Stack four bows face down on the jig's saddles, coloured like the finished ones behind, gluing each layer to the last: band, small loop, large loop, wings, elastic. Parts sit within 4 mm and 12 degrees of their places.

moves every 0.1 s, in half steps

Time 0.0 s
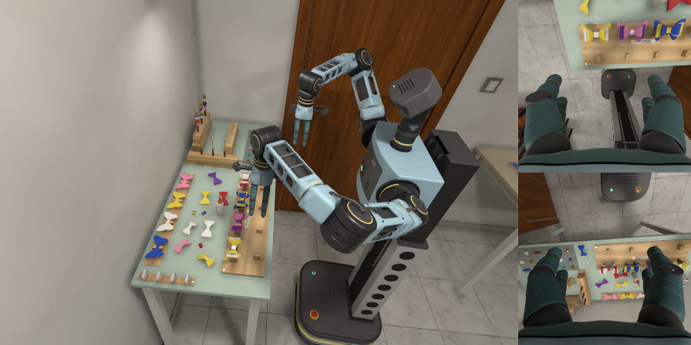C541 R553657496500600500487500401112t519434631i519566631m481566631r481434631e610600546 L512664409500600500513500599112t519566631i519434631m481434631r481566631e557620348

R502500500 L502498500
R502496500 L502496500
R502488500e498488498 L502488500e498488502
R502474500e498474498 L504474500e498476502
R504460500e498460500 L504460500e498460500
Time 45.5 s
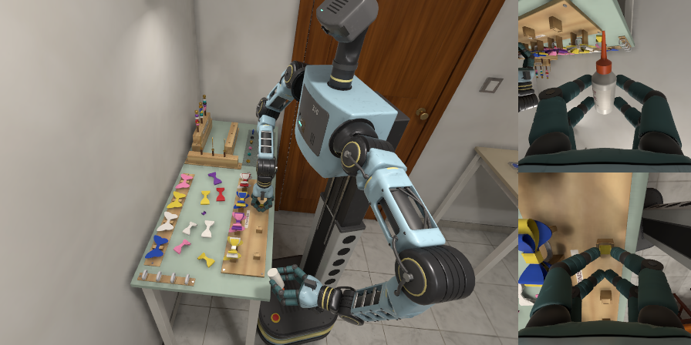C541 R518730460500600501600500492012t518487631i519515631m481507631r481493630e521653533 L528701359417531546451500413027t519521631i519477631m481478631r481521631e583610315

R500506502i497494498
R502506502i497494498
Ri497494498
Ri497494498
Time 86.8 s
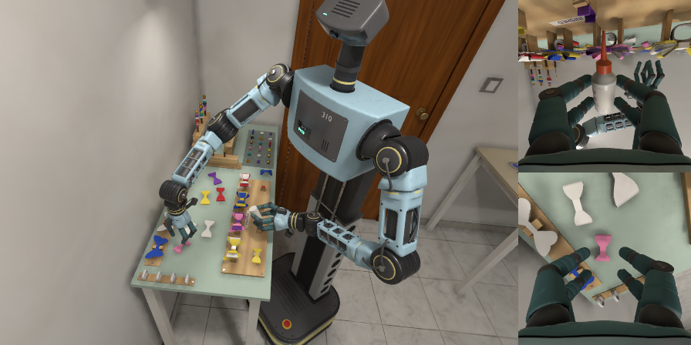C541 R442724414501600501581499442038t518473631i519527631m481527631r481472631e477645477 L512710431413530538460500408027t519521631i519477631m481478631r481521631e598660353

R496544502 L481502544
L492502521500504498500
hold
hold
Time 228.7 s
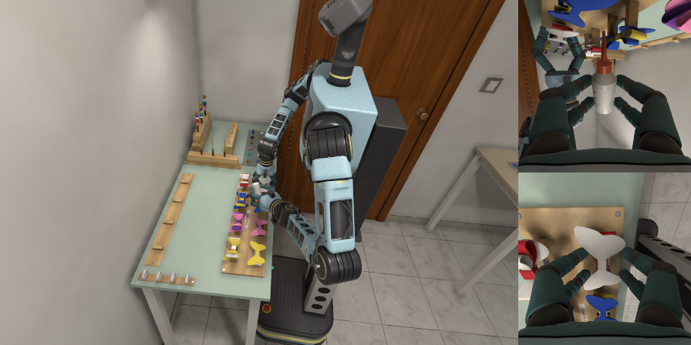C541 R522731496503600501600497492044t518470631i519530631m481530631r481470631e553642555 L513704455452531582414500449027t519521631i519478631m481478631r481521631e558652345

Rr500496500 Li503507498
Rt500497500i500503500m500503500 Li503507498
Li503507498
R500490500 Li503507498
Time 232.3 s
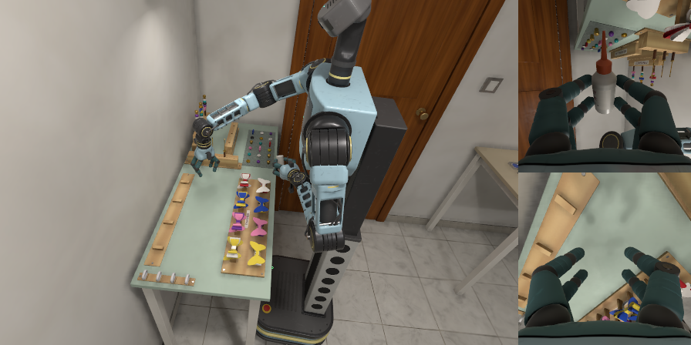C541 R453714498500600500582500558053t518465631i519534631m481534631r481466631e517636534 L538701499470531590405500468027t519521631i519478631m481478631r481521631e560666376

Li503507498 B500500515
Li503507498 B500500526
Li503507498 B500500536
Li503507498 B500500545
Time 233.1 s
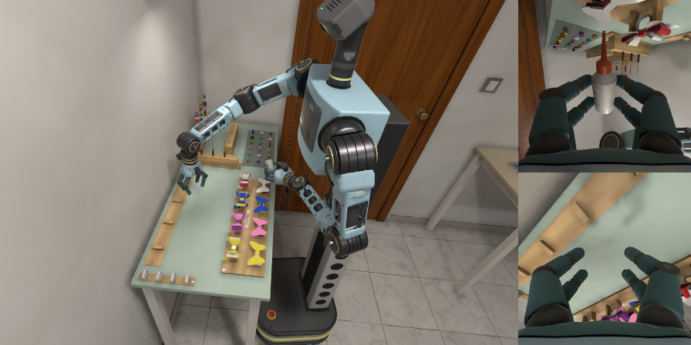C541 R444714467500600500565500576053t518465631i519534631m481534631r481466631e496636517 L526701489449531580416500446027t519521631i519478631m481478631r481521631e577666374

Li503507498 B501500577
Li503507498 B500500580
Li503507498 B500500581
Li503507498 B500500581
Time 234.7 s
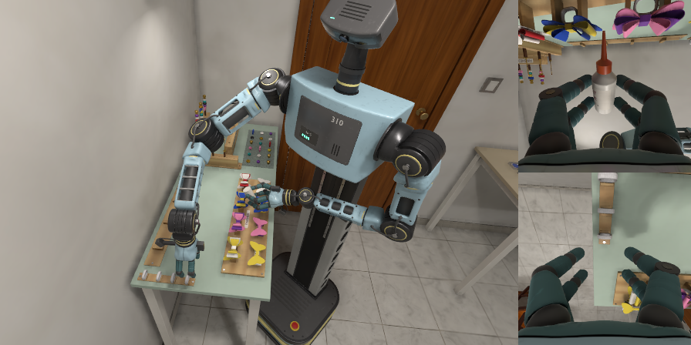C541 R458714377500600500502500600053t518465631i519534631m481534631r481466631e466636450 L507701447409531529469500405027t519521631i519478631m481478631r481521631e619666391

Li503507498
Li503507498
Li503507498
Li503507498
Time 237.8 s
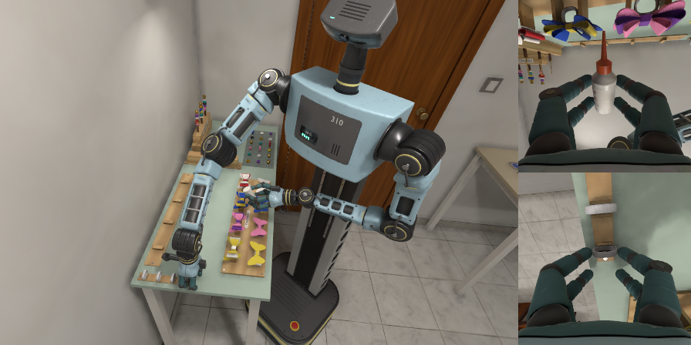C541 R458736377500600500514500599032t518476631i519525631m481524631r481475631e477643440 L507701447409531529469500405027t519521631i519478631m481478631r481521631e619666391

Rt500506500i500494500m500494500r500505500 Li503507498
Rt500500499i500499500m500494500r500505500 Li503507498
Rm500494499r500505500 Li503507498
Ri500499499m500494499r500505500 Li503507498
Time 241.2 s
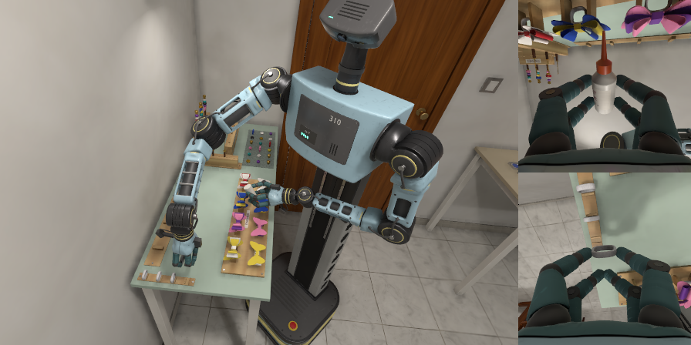C541 R454714385500600500521500598030t518476631i519522631m481505631r481493631e467636457 L507701451412531535463500407027t519521631i519478631m481478631r481521631e616666388

Li503507498 B499499436
Li503507498 B500500433
Li503507498 B499500436
Li503507498 B499500445
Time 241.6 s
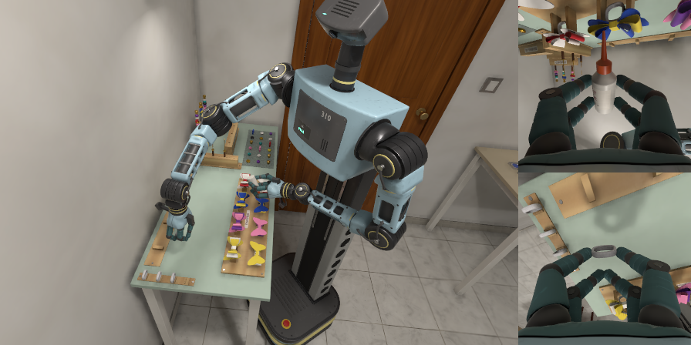C541 R445714410500600500539500592030t518476631i519522631m481505631r481493631e472636477 L510701465420531551446500416027t519521631i519478631m481478631r481521631e605666382

Li503507498 B499499458
Li503507498 B500500474
Li503507498
Li503507498
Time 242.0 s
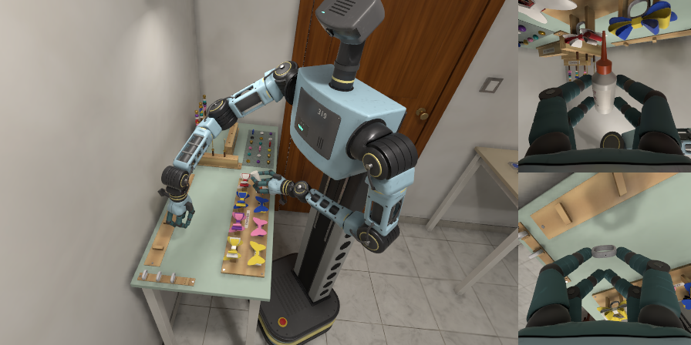C541 R443714421500600500547500588030t518476631i519522631m481505631r481493631e475636486 L513701471425531558439500421027t519521631i519478631m481478631r481521631e599666379

Li503507498
Li503507498
Li503507498
Li503507498
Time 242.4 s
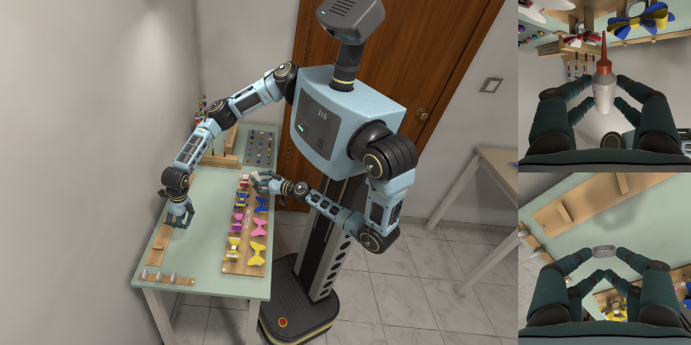C541 R443714420500600500547500588030t518476631i519522631m481505631r481493631e475636486 L512701470425531558439500421027t519521631i519478631m481478631r481521631e600666379

Li503507498
Li503507498
Li503507498
Li503507498
Li503507498
Li503507498
Li503507498
L502506500i503507498
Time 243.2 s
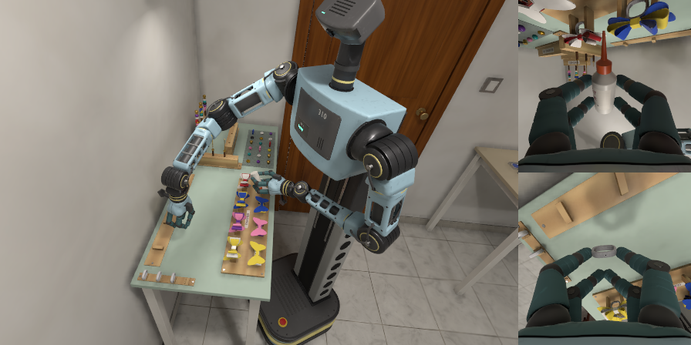C541 R443714421500600500547500588030t518476631i519522631m481505631r481493631e475636486 L512701470425531558439500421027t519521631i519478631m481478631r481521631e600666379

L502522498i503507498
L502542498i503507498e518496532
L502562498i503507498e506498532
L504568500i503507498
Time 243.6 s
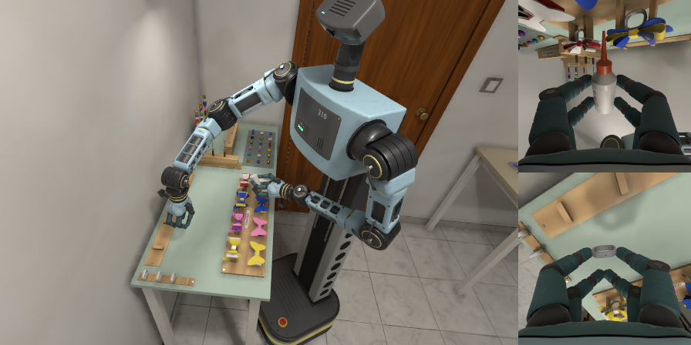C541 R443714420500600500547500588030t518476631i519522631m481505631r481493631e475636486 L512707470424530558439500421027t519521631i519478631m481478631r481521631e601665383

L504558500i503507498
L502542498i503507498
Li503507498
Li503507498
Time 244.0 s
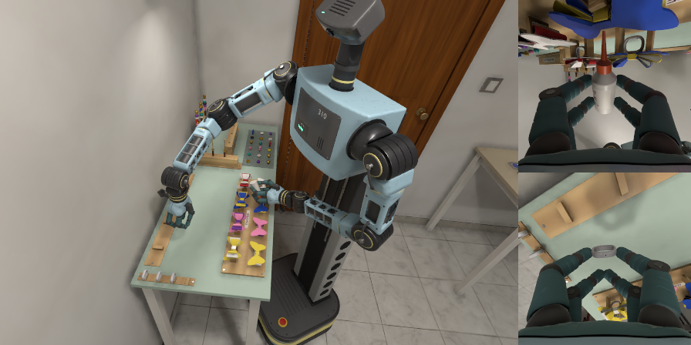C541 R443714420500600500547500588030t518476631i519522631m481505631r481493631e475636486 L512715470424530558439500421027t519521631i519478631m481478631r481521631e596666382

Li503507498
L504500502i503507498
Li503507498
Li503507498
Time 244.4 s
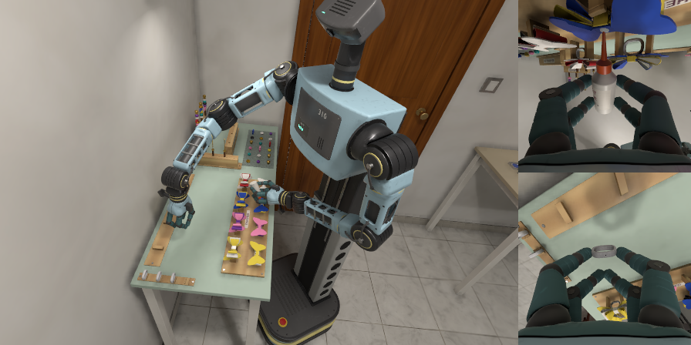C541 R443714421500600500547500588030t518476631i519522631m481505631r481493631e475636486 L512715470425531558439500421027t519521631i519478631m481478631r481521631e595666382

L502484498i503507498
L504466496i503507498
R517498506500498500500 L506456465500496500500i503507498e561486501
R534498516500496500500 L508454429500492500500i503507498e558484465
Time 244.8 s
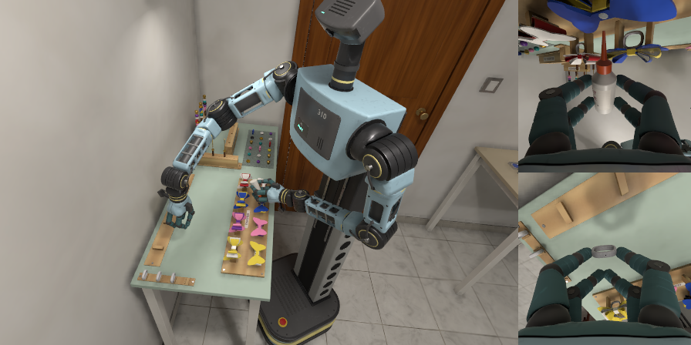C541 R443714421500600500547500588030t518476631i519522631m481505631r481493631e475636486 L513711468425531558439501421027t519521631i519478631m481478631r481521631e601665383

R564498533500492500500 L511464388500486502500i503507498e557480431
R592498550502490502500 L513472362500482502500i503507498e555474415
R618500563502486502500 L513480346500480502500i503507498e552466410
R635500571502484500500 L512484342500480502500i503507498
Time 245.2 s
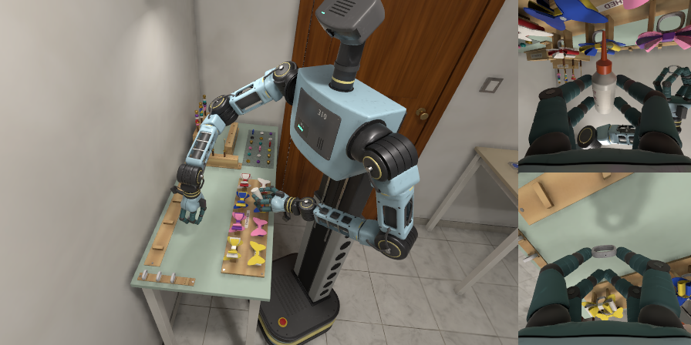C541 R456714427499600501542500591030t518476631i519522631m481505631r481493631e476637497 L514707448420531551446500416027t519521631i519478631m481478631r481521631e610661371

R643500576502482500500 L513486348500482502500i503507498
R648500578502482498500 L510486358500482502500i503507498
R648500580502482498500 L509490382500484502500i503507498
R648500580502484498500 L506492413500488500500i503507498
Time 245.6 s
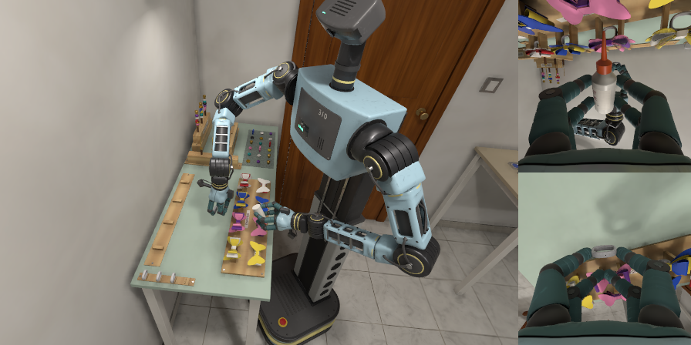C541 R479714440498600501533499595030t518476631i519522631m481505631r481493631e480636512 L516705425416531544454500411027t519521631i519478631m481478631r481521631e614654355

R648498580502484500500 L504494447i503507498
R648498580502482500500 L503496473i503507498
R648500580502482500500 L503498490500498502500i503507498
R646500578502482500500 L502500498i503507498
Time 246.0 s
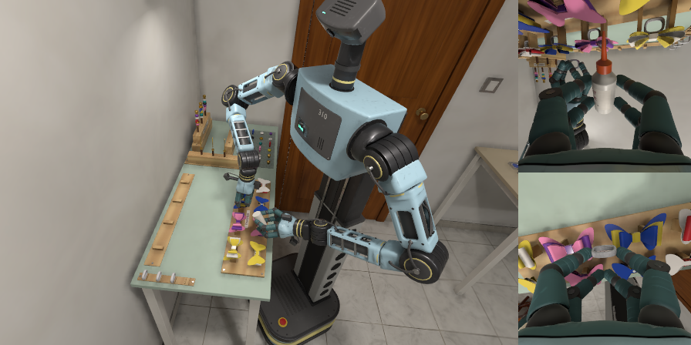C541 R503714453497600502523499597030t518476631i519522631m481505631r481493631e486637522 L516704418414531541457500410027t519521631i519478631m481478631r481521631e614651350

R633512570502484500500 Li503507498
R613528560502486498500 Li503507498
R577542542 Li503507498
R543548523e514516496 Li503507498
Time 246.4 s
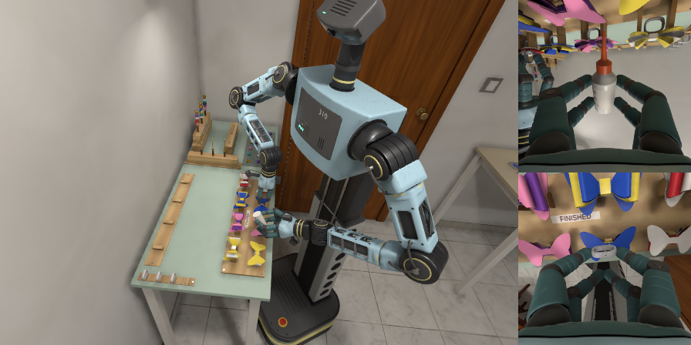C541 R522718463497600502515498599030t518476631i519522631m481505631r481493631e493639527 L517704418414531541457500410027t519521631i519478631m481478631r481521631e613652350

R517538510 Li503507498
Li503507498
R500508500 Li503507498
Li503507498
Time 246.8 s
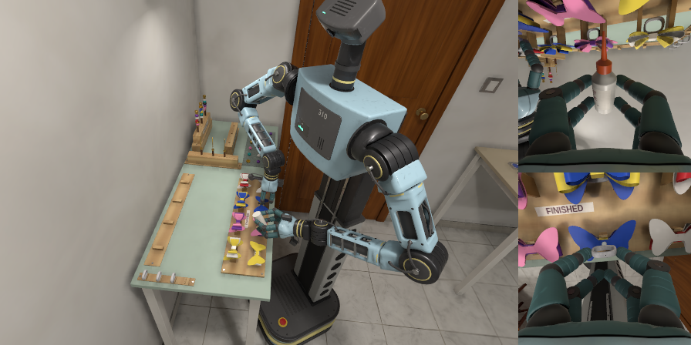C541 R524723464498600503515498599030t518476631i519522631m481505631r481493631e493640526 L516704418414531541457500410027t519521631i519478631m481478631r481521631e613652350

Li503507498
Li503507499
Li503507499
Li503507498
R500500500 Li503507498
Li503507498
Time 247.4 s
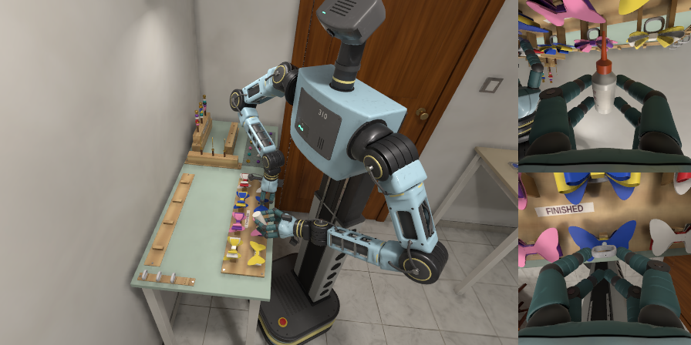C541 R524723464498600503515498599030t518476631i519522631m481505631r481493631e493640526 L516704418414531541457500410027t519521631i519477631m481478631r481521631e613652350

Li503507498
R500500500 Li503507498
Li503507498
Li503507498
Li503507498
R502502500 Li503507498
R502508500499500494500 Li503507498
R502516500499500490500 Li503507498
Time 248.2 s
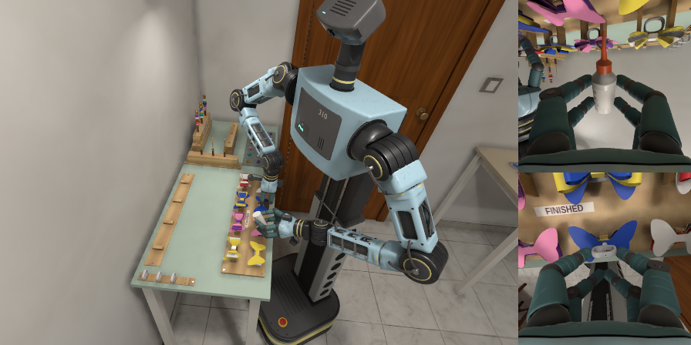C541 R524724464499600502515498599030t518476631i519522631m481505631r481493631e493640526 L516704418414531541457500410027t519521631i519478631m481478631r481521631e613652350

R500520502 Li503507498
R500520500 Li503507498
Li503507498
Li503507498
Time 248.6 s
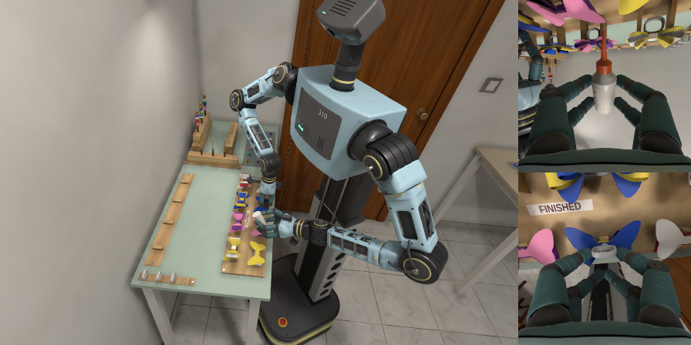C541 R524726464502600502515498599030t518476631i519522631m481505631r481493631e493641526 L516704418414531541457500410027t519521631i519478631m481478631r481521631e613652350

Li503507498
Li503507498
Li503507498
Rt500503499i500496499m500496498r500504498 Li503507498
Rt500501500i500498500m500498500r500502500 Li503507498
Rt500499500i500501500m500501500r500499500 Li503507498
Rt500497500i500503500m500503500r500497500 Li503507498
Rt500495500i500505500m500505500r500495500 Li503507498
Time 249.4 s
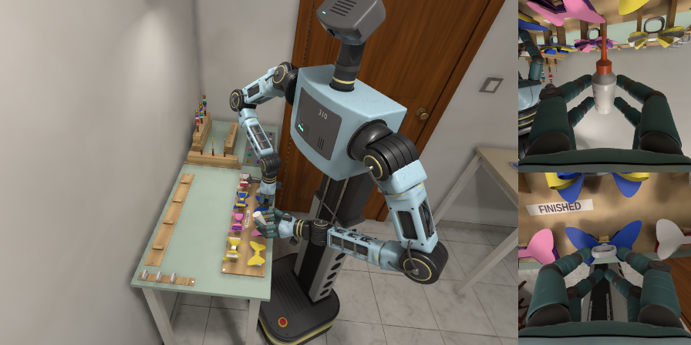C541 R524726464502600502515498599033t518475631i519524631m481507631r481491631e493641526 L516704418414531541457500410027t519521631i519478631m481478631r481521631e613652350

Rt500488500i500512500m500521500r500479500 Li503507498
Rt500492500i500508500m500523500r500480500 Li503507498
Rt500498500i500503500 Li503507498
Rt500503500r500492499 Li503507498
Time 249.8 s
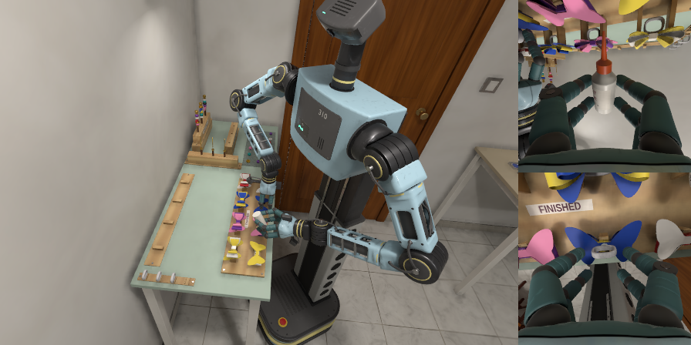C541 R524727464502600502515498599050t518466631i519532631m481527632r481473632e493641526 L516704418414531541457500410027t519521631i519478631m481478631r481521631e613652350

Li503507498
Li503507498
R500486502 Li503507498
R500470502500502500500 Li503507498
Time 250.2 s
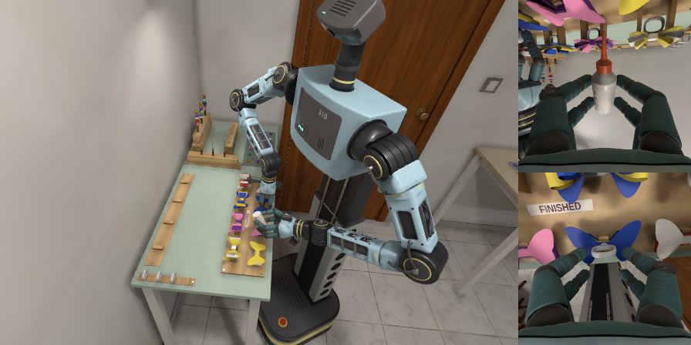C541 R524725464502600502515498599046t518469631i519531631m481531631r481470631e493640526 L516704418414531541457500410027t519521631i519478631m481478631r481521631e613652350

R484452500500508500500 Li503507498
R462440498498516500500 Li503507498
R419448499500522502500 L502498514i503507498
R379464500500524502500 L500498532500504500500i503507498
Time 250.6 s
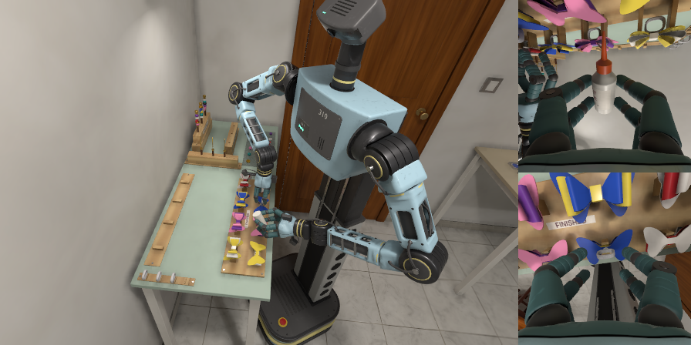C541 R518718464502600502521498598046t518469631i519531631m481531631r481470631e491635530 L516704418414531541457500410027t519521631i519478631m481478631r481521631e613652350

R349482501500524502500 L499496566500508500500i503507498
R335490501498524502500 L499496597500512500500i503507498
R329494501498526502500 L498492625500514500500i503507498
R329494501498526502500 L498490641500516500500i503507498
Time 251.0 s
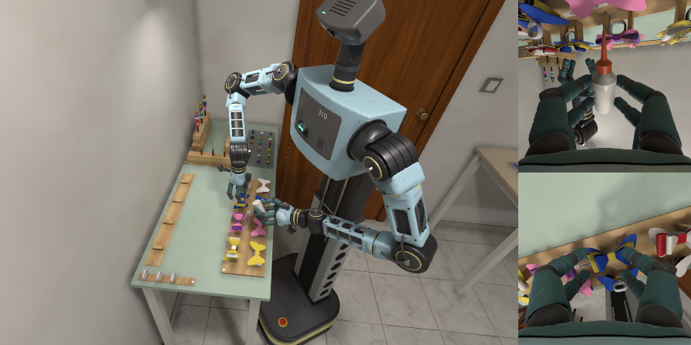C541 R493716464502600501535498594046t518469631i519531631m481531631r481469631e488628532 L516704431416531545452500412027t519521631i519478631m481478631r481521631e614656360

R329494501498526502500e474478485 L499490651500518500500i503507498
R331494499498526502500e471486475 L499490655500520500500i503507498
R331494497498526502500 L499490647500520500500i503507498
R331494497500526504500 L499492637500518498500i503507498
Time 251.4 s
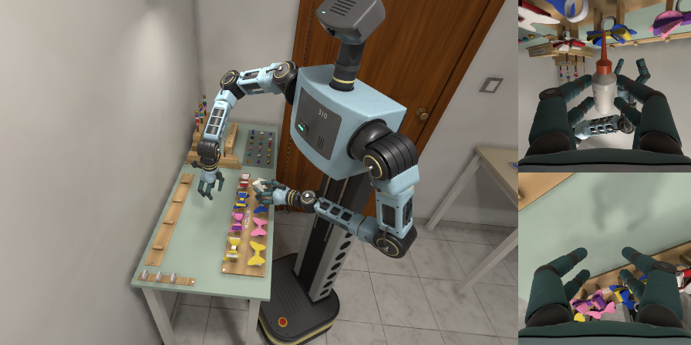C541 R461715464502600500550499587046t518469631i519531631m481531631r481469631e483625529 L515702459422530554443500418027t519521631i519477631m481478631r481521631e609662374

R339494498500526504500 L502494610500514498500i503507498
R349494499500524504500 L503496582500512498500i503507498
R377494500498520504500 L504498550i503507498
R409496498500514504500 Li503507498
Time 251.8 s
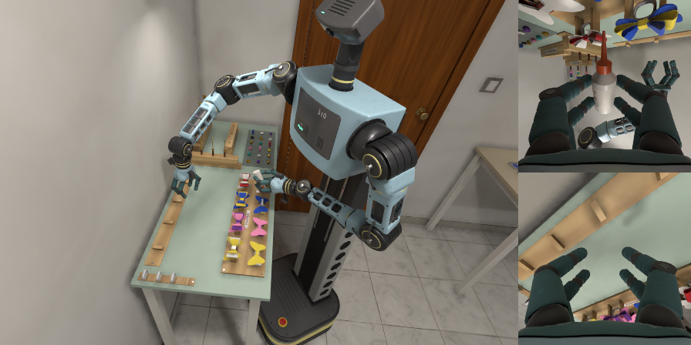C541 R437714464501600500561500579046t518469631i519531631m481531631r481469631e479627520 L515701473425531558439500421027t519521631i519477631m481478631r481521631e602665381

R445496498500510504500 L505500507i503507498
Li503507498
R494498499500502502500 Li503507498
Li503507498
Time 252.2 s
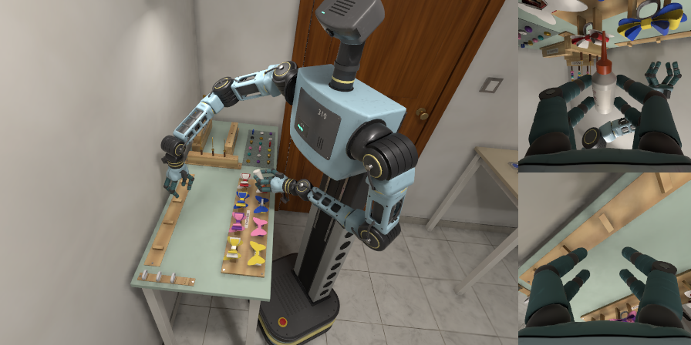C541 R432714464500600500563500577046t518469631i519531631m481531631r481469631e477627517 L515701473425531559438500421027t519521631i519478631m481478631r481521631e601665382

Li503507498
Li503507498
Li503507498
Li503507498
R504498500 L504498498i503507498
R504498500 Li503507498
Li503507498
Li503507498
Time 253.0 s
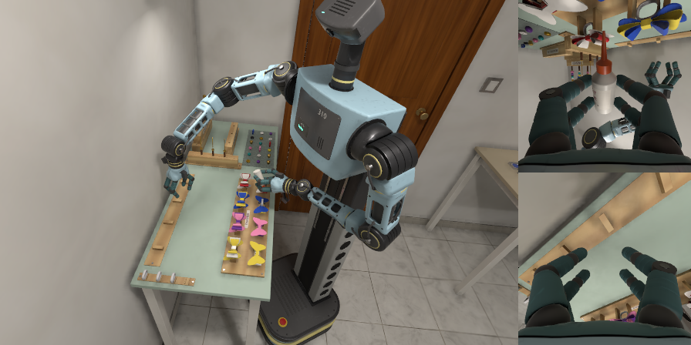C541 R432714464500600500563500578046t518469631i519531631m481531631r481469631e477627517 L515701473425531559438500421027t519521631i519478631m481478631r481521631e601665381

Li503507498
Li503507498
Li503507498
Li503507498 B500500502
Li503507498 B500500510
Li503507498 B500500523
Li503507498 B500500536
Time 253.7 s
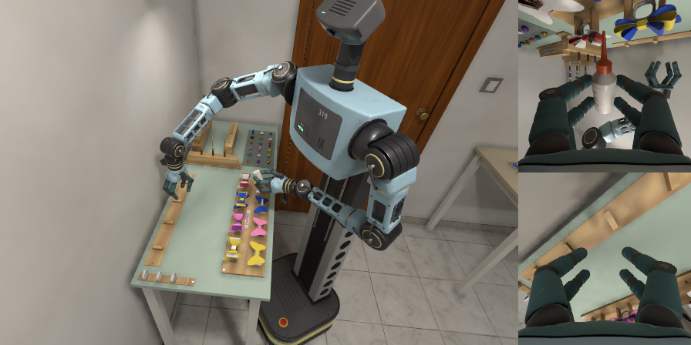C541 R431714460500600500561500579046t518469631i519531631m481531631r481469631e475627514 L514701471424531556441500420027t519521631i519478631m481478631r481521631e603665382

Li503507498 B500500548
Li503507498 B500500559
Li503507498 B500501567
Li503507498 B500501573
